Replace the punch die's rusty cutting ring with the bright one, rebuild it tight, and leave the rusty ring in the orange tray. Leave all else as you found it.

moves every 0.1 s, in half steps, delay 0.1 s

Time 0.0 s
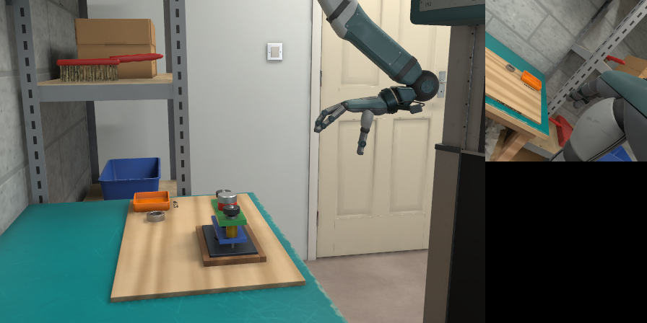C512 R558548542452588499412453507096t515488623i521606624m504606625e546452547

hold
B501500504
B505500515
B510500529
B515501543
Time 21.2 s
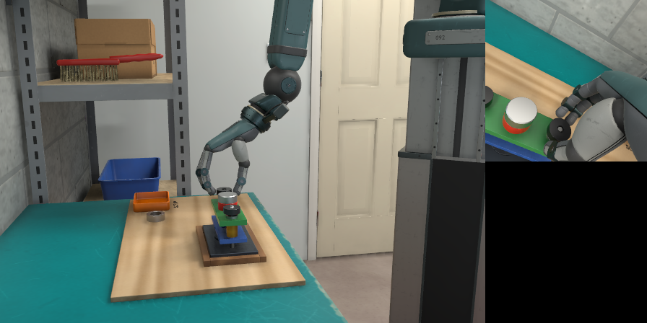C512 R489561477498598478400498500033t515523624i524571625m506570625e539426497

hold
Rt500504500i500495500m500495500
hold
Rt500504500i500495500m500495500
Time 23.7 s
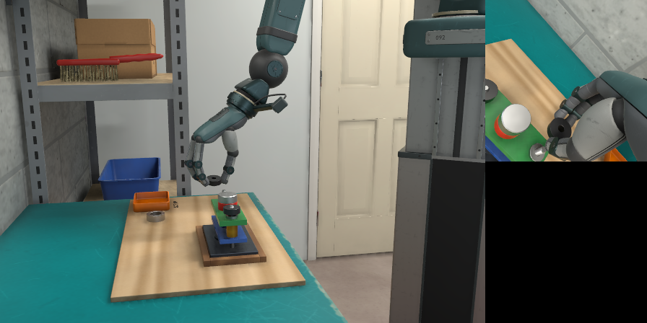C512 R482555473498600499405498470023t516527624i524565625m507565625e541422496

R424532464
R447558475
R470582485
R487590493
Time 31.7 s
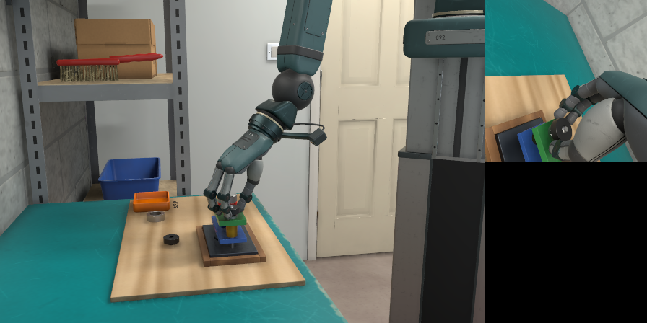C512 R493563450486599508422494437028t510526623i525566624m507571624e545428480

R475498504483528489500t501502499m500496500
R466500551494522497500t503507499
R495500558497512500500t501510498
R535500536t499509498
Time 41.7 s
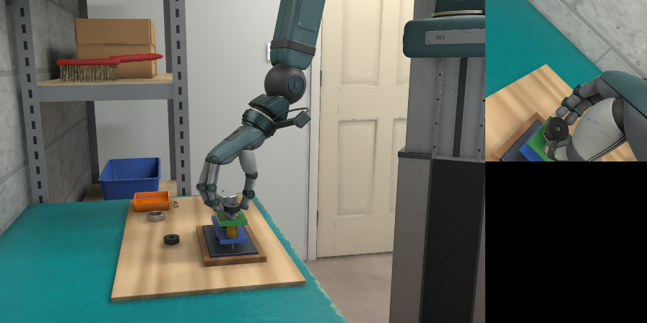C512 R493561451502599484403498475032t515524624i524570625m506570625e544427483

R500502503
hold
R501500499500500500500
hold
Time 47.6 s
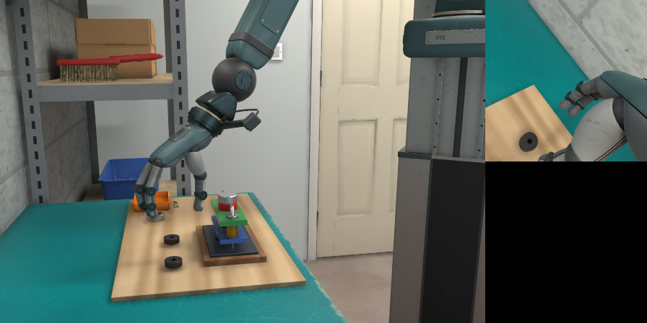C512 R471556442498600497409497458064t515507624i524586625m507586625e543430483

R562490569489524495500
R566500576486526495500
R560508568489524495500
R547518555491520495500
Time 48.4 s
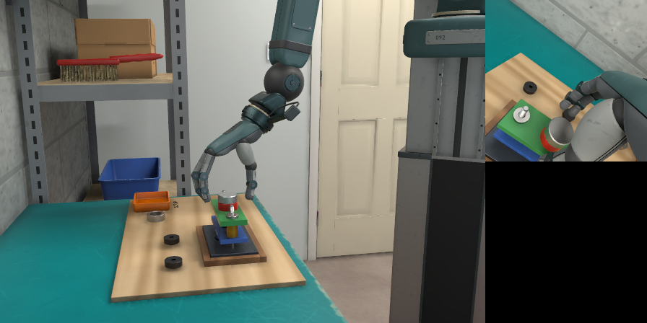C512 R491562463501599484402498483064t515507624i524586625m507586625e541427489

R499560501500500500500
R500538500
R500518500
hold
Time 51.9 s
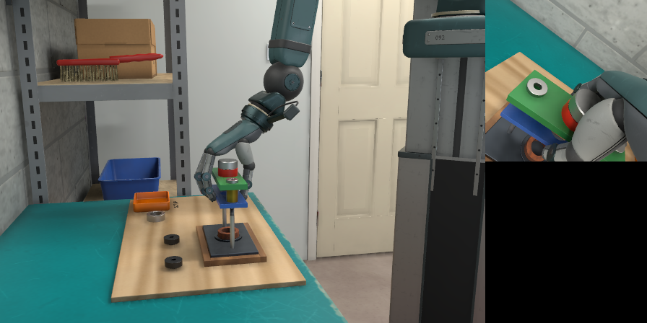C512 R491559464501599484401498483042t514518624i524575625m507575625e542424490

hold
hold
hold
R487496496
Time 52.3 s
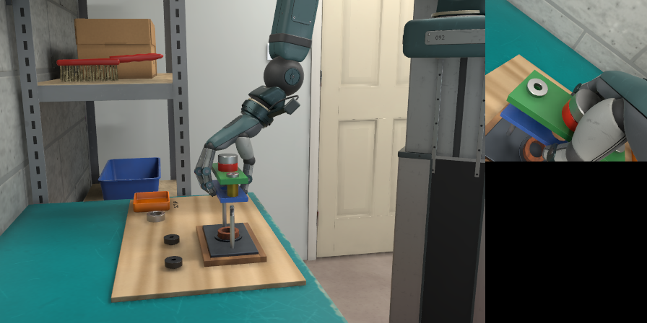C512 R491558463501599484401498483042t514518624i524575625m507575625e543422490

R470494488
R456494480499502499500
R444494475
R438494472499502499500
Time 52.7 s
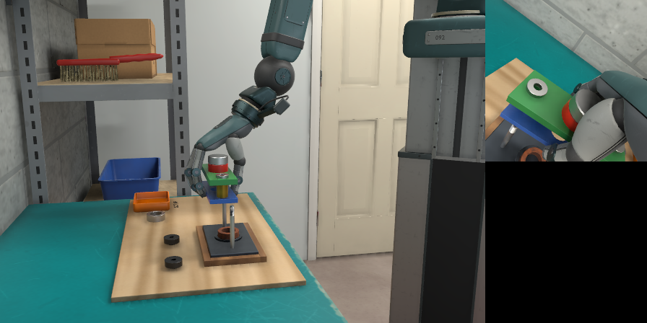C512 R485557461501599483401499484042t514518624i524575625m507575625e542424490

R438494472499502499500
R446498476
R451502479499502501500
R464514486
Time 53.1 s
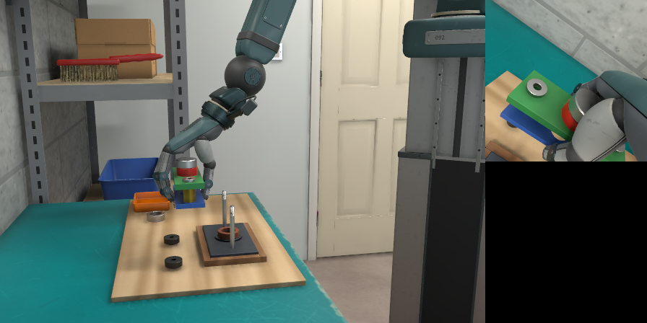C512 R471558454503598483401500485042t514518624i524575625m507575625e540432489

R476526491
R487542496500500500500
R496554499
R501560501
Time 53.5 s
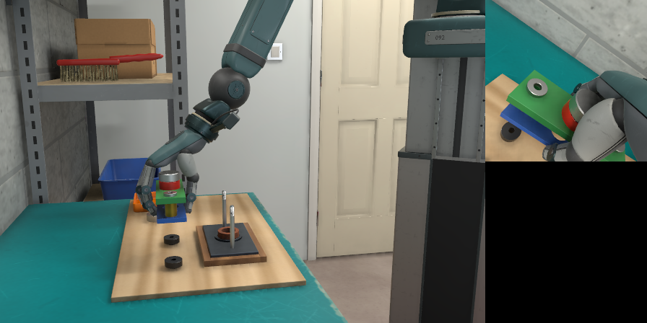C512 R466564452503598482401500485042t514518624i524575625m507575625e539440488

R501556501
R501542501t506538486
R501526501
R501514501
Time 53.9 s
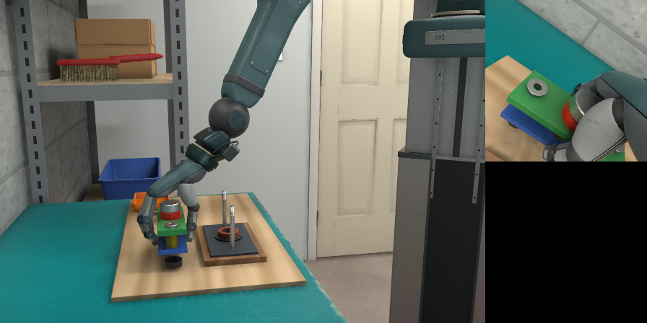C512 R466577452503598482401500485042t515518624i524575625m507575625e538452487

R499508501
R499502501
hold
hold
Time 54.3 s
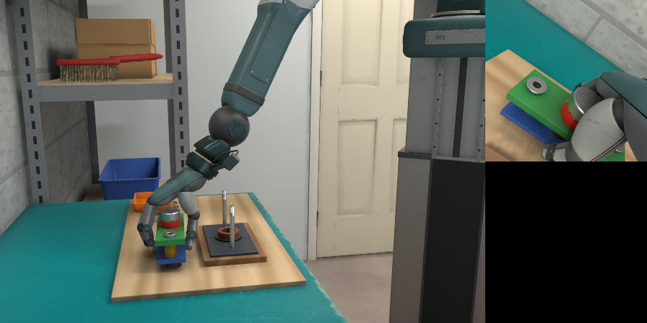C512 R466580452502598482401500485042t516518624i524575625m507575625e538455488

R503502500t501520495i499490498m499490497
Rt499500500i500499500m500499500
Rt500498500i500502500m500502500
Rt500496500i500504500m500504500
Rt500491500i500509500m500509500
R500500500t499493500i500509500m500509500
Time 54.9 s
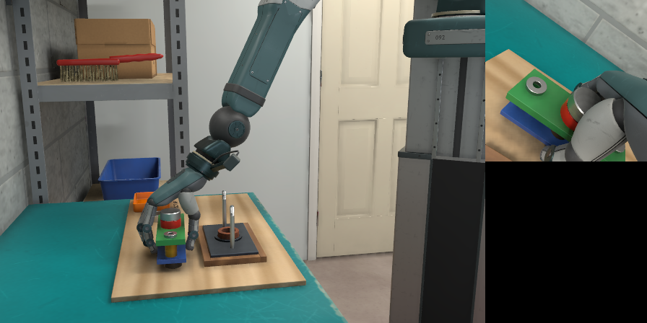C512 R466580452502598482401500485047t516515624i524578625m507578625e538455488

Rt499497500i500503500m500503500
Rt499501500i500498500
R500488500
R500468500
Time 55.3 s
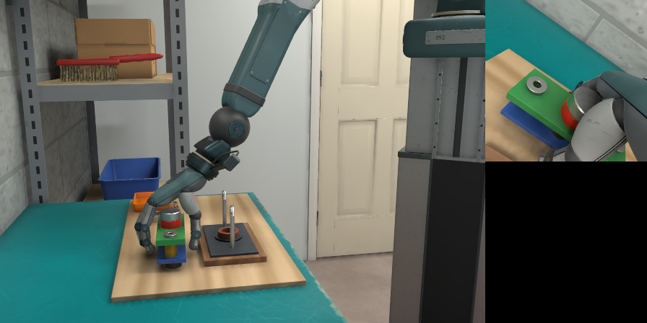C512 R466580452503598482401500485058t515510624i524583625m507584625e538454488

R500440500t500501500m499499500
R501416501
R509414503
R520434508503496500500
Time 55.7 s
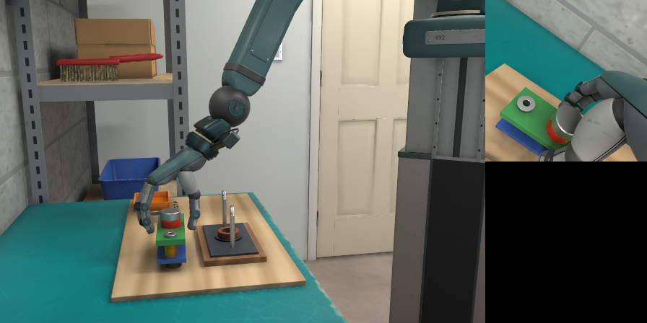C512 R466568452502598482401499485057t515511624i524582625m506583625e538443488

R539458514509488503500
R563480524513480504500
R579496530517478505500
R582506533517476505500
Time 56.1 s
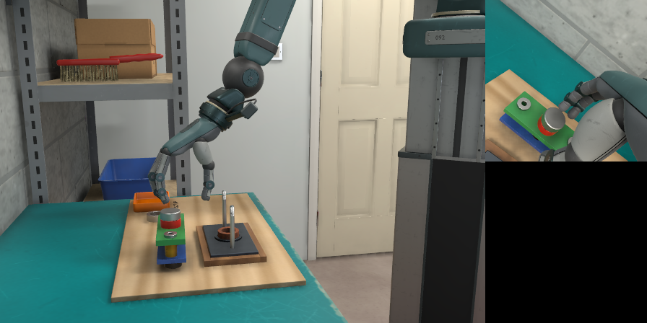C512 R477558457501599489403498475056t515511624i524582625m506583625e542427489

R570522528514480505500
R549546518509486503500
R529556510506492500500
R513552504
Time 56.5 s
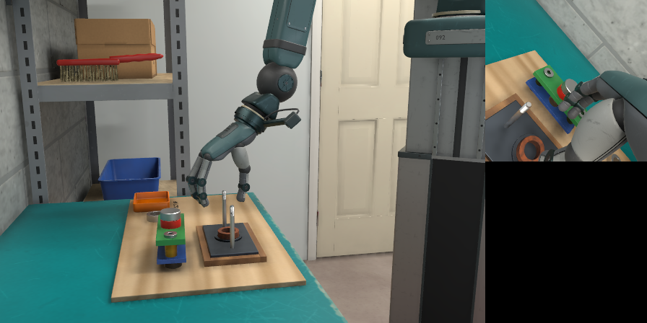C512 R490565463498600499407498462056t515511624i524582625m506583625e541430488

R503536500
R500516500
R500504500
hold
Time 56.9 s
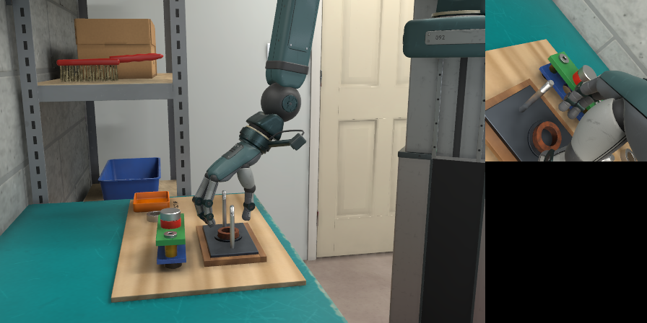C512 R491571463499600499408498462056t515511624i524582625m506583625e540434487

hold
R500512500t500505500i500495500m500495500
R501524501
R501528501t500505500i500495500m500495500
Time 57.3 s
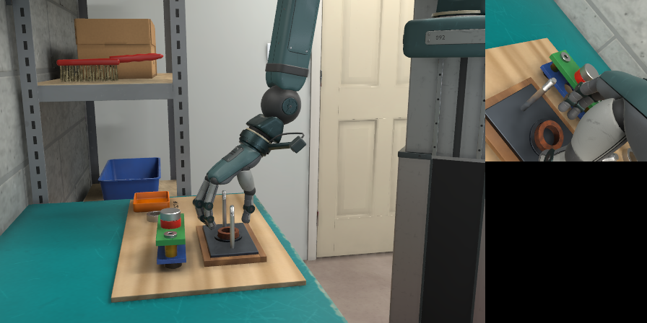C512 R491573463499600499408498462052t515513624i524580625m506580625e540435487

R500526500t500504500i500495500m500495500
R500516500t500504500i500495500m500495500
Rt500504500i500495500m500495500
Rt500504500i500494500m500495500
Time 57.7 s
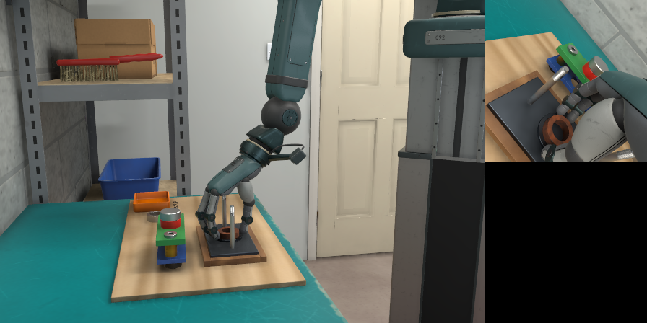C512 R491577463499600499408498462040t515518624i524573626m506574626e539440487

Rt500504500i500494500m500499500
Rt500504500i500494500
Rt500502500i499499500m500498499
Rt500505499i499497499m500495499
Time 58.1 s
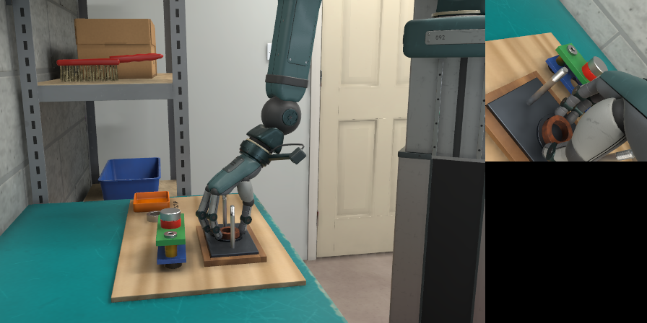C512 R491577463498600499408498462037t515520625i525570626m506574626e539440487

Rt500506499
hold
R501498501t501505499i499496499
R501478501
R499452501m500495498
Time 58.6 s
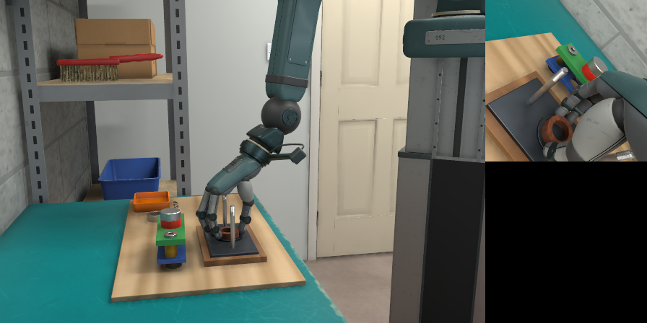C512 R491577463499600499408498462035t515521624i524570626m506573626e539438487

R496420502t501505499i500495499m500497499
R496402504
R486416520500504500500t500507499
R471440539500510500500
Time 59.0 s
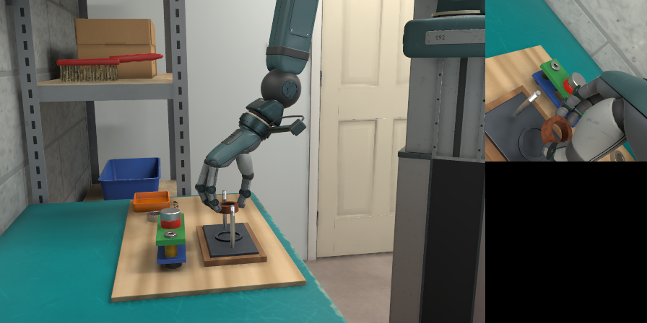C512 R491562464498600499408498462034t515521624i524569625m506570625e542426489

R450468565500516500500
R431488588500520500500
R422506600500524500500
R420518606501524499500
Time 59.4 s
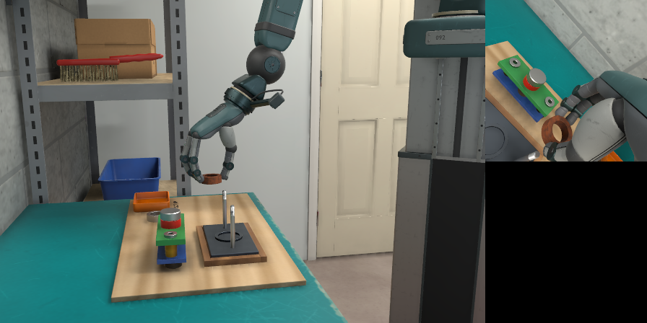C512 R481553477498600500404498473034t515521624i524569625m506571625e541420498

R418530607501522499500
R420540609501522499500
R423544606501520499500
R424546604501518499500
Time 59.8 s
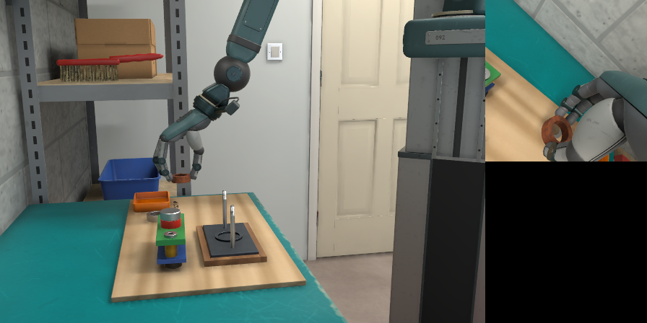C512 R463560499500600500401500490034t515521624i524569625m506571625e535430511

R427546601501518499500
R431544594500516500500
R447534574500512500500
R463522551500508500500
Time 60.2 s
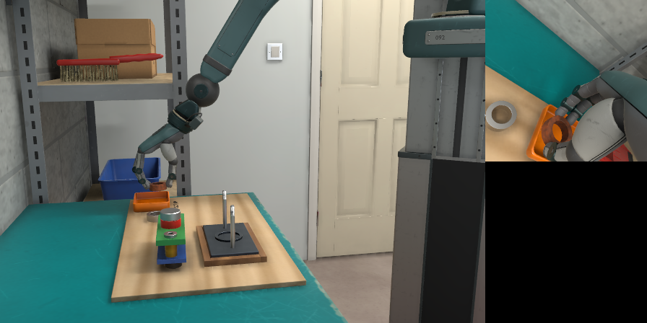C512 R447570521502600500400502503034t515521624i524569625m506571625e532449522

R481510526
hold
hold
hold
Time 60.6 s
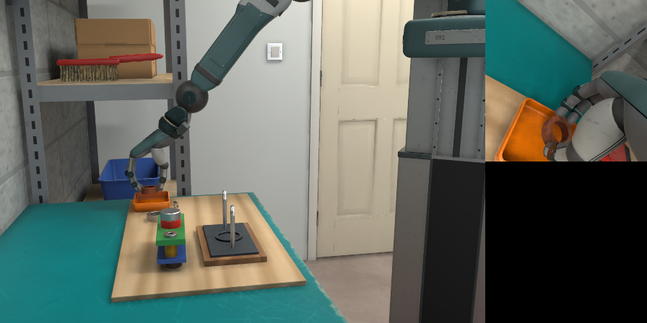C512 R442573527503600500400503507034t515521624i524569625m506571625e532457525

R506518500
R510536498
R507536498t502507499i499495499m500498500
R503526500
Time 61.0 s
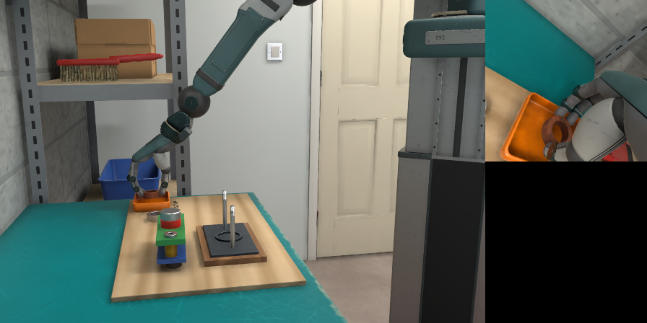C512 R443577527502600500400502507034t515521624i524569625m506571625e532460525

hold
R500502500
hold
hold
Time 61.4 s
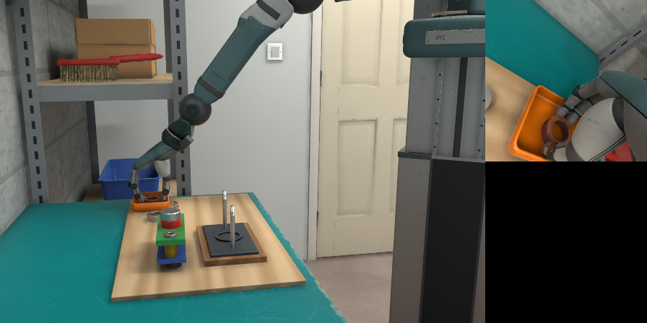C512 R443580527502600500400502507034t516521624i524569625m506570626e532463525

Rt500505499i499496499m500499499
Rt500502500i500499500m500499500
Rt500499500i500501500m500501500
Rt500497500i500503500m500503500
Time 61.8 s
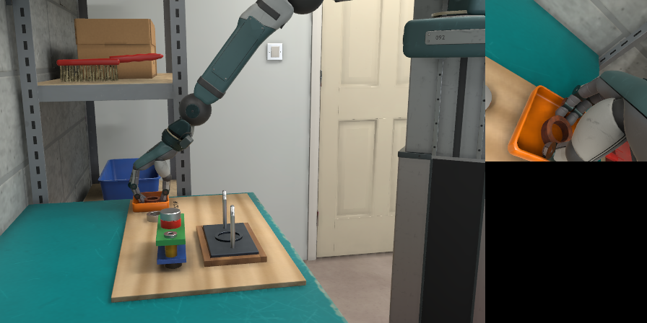C512 R443580527502600500400502507035t516520624i524570626m506570625e532463525

hold
hold
Rm500503501
Rt500497500m500504501
R500498500t500496500
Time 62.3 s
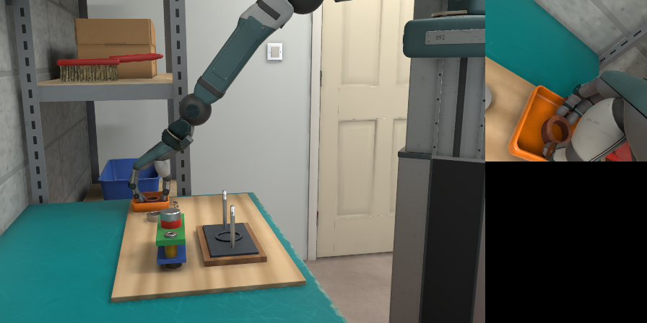C512 R443580527502600500400502507036t516520624i524572625m506571625e532463525

R500486500m500505500
R500472500t500495500
R501466499t500498500i500502500
R501470499t500502500m501500500
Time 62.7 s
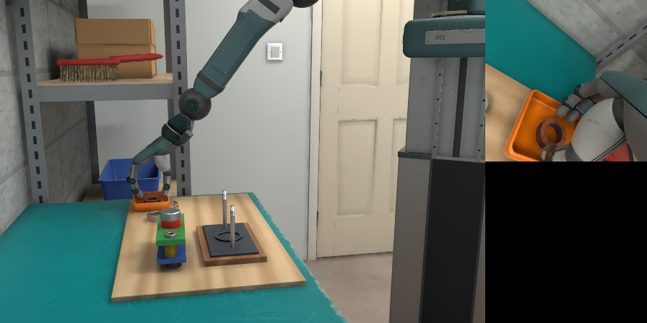C512 R443575527502600500400502507043t516516624i524572625m506576625e532457525

R500482500m500499500
Rt499503500
Rm500499500
hold
R501500496t500494500i500507500m500506500
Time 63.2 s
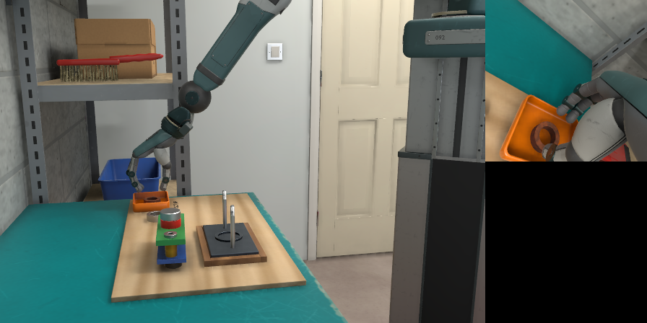C512 R443573527502600500400502507040t515519624i524574625m506575625e532455525

R506498473500496503500t500490500i500510500m500510500
R514498444500490503500
R523502414502486504500
R527508396500482506500
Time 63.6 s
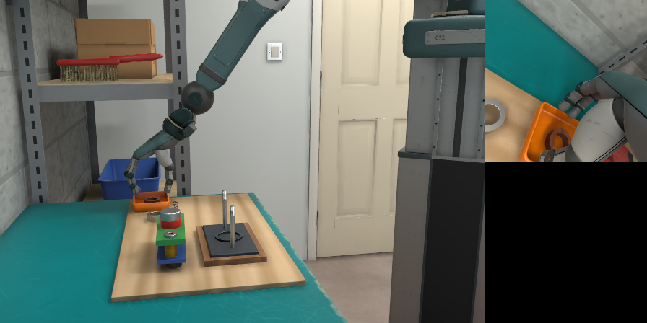C512 R445573519500600500400500502058t515510624i524583625m506584625e531453522

R521516410499486504500
R515520437499490501500
R509514467
hold
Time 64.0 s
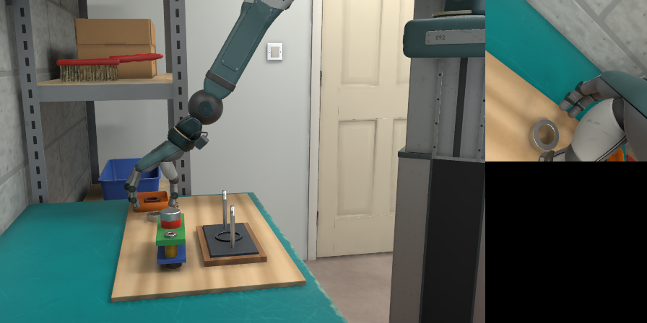C512 R450576502498600500400498492060t515509624i524584625m506584625e532453513

hold
R500500497
R499502499t500507500i500495500m500495500
R500510500
R504518501i500495500m500495500
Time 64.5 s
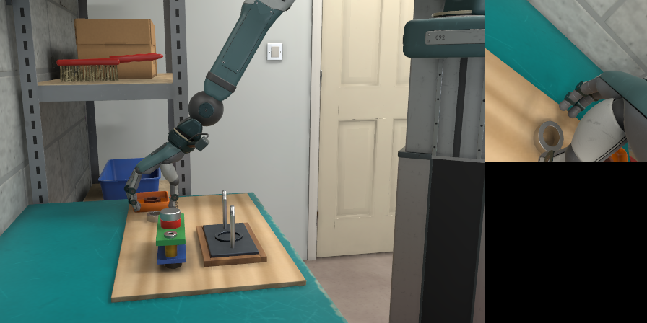C512 R450577502498600500400498492054t515512624i524581625m506582625e532454512

R503522500t500504500i500495500m500495500
R500520500t500504500i500495500m500495500
R500512500i500495500m500495500
Rt500503500i500495500m500495500
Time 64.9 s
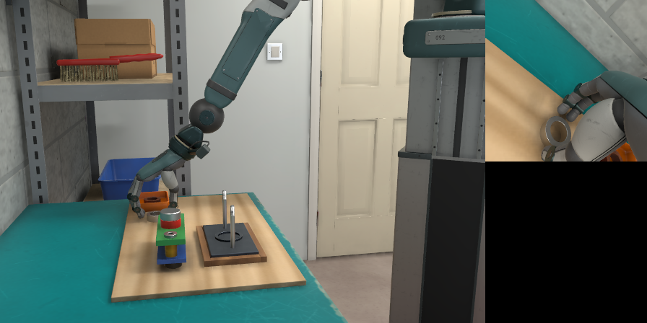C512 R450581502498600500400498492044t515517624i524576625m506576625e532458512

Rt500503500i500495500m500495500
Rt500503500i500495500m500495500
Rt500504500i500495500m500495500
Rt500501500i500499500m500499500
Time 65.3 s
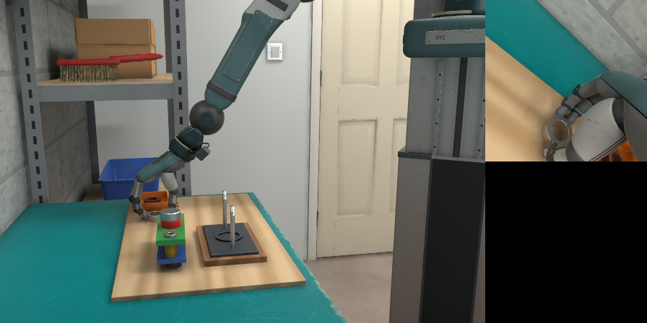C512 R450581502498600500400498492036t515520624i524570626m506571626e532458512

Rt500506499i499498499m500498499
Rt500507499
Rt500508499i499496499m500496499
R500498500
R501482499t501507499
R504464496
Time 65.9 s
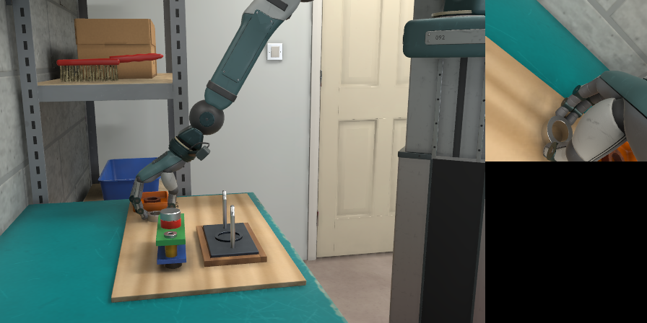C512 R450580502498600500400498492034t515521624i524569625m506570626e532457512

R517444485500496500500
R534430469500494500500
R556424446500490500500
R573426428501484499500
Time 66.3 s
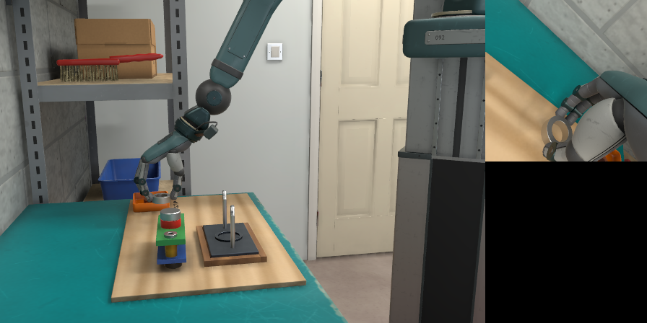C512 R455568497497600499401497489034t515520624i524569625m506570626e532445510

R585432418501482499500
R591444412500482497500
R593464407500480494500
R593486407501478493500
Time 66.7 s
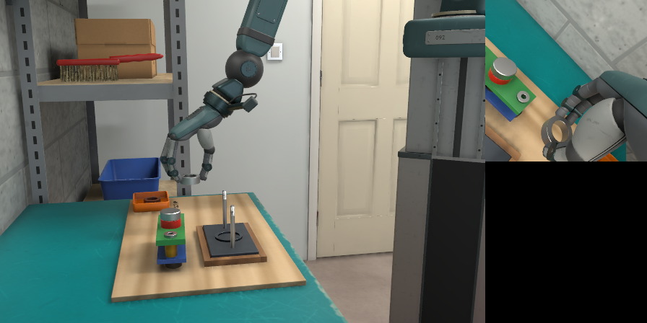C512 R477554477499600500404499473034t515520624i524569625m506570626e540422498

R580510418501480496500
R559534437501484496500
R536566462
R518586481499496499500
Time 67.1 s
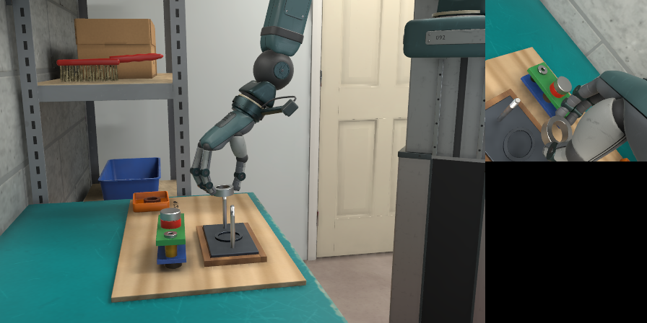C512 R490561464502600501407502462034t515520624i524569625m506570626e542425489

R508582491
R501560496
R501532499500500500500
hold
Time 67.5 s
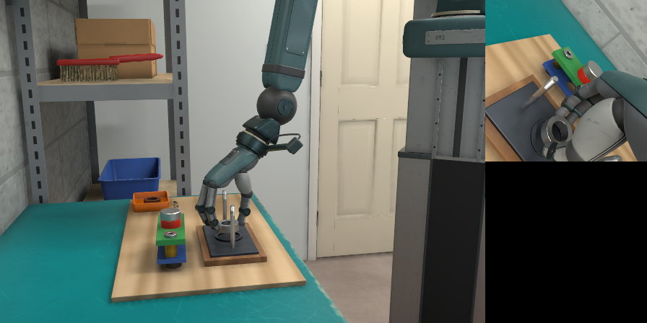C512 R491575463502600501408502462034t515520624i524569625m506570626e539437487

hold
hold
R500502500
R500506500
R500508500
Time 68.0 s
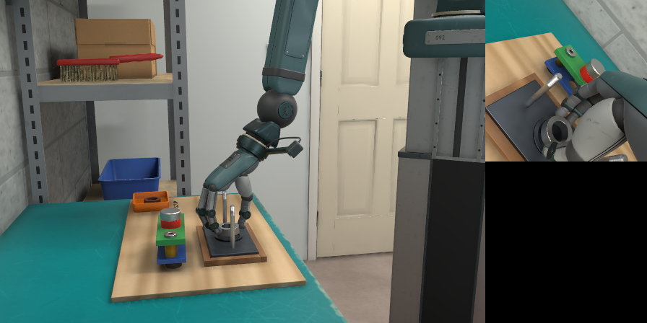C512 R491575463502600501408502462034t515520624i524569625m506570626e539438487

hold
R499502499
hold
hold
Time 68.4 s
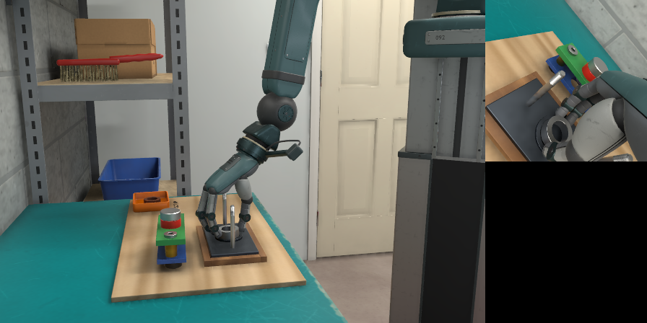C512 R491576463502600501408502462034t515520624i524569625m506570626e539439487

hold
R501500501
hold
R500500503
R499500501
